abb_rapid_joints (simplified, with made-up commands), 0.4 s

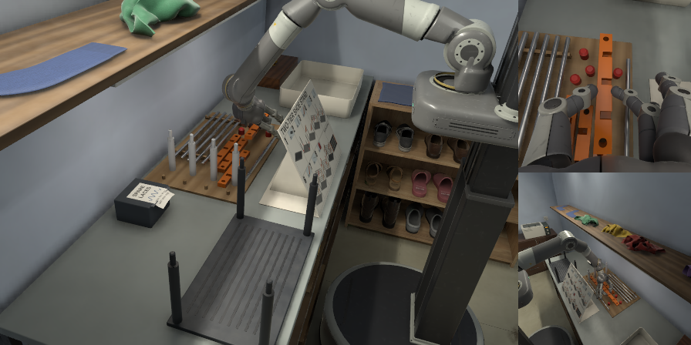R joints 4 70 12 78 134 -71 68, 673 -142 83, -3 -66 -75, -100 0 4, 22, tips 0 -24 175, 30 94 176, 0 21 178, -30 98 175. Torso joints 913. Base. Camera 262 1267 820, 22 -81 -54, -95 -30 5
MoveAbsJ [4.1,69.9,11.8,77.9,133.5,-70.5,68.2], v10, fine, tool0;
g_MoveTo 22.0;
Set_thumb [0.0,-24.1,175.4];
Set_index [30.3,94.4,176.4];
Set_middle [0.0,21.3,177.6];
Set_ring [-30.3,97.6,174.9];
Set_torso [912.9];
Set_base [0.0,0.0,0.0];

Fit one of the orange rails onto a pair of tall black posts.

MoveAbsJ [2.8,63.7,17.9,82.9,134.8,-72.0,63.8], v300, fine, tool0;
g_MoveTo 7.0;
Set_thumb [0.0,-9.5,170.4];
Set_index [30.3,94.5,176.3];
Set_middle [0.0,-0.8,168.6];
Set_ring [-30.3,94.9,176.2];
Set_base [-0.1,0.0,0.0];
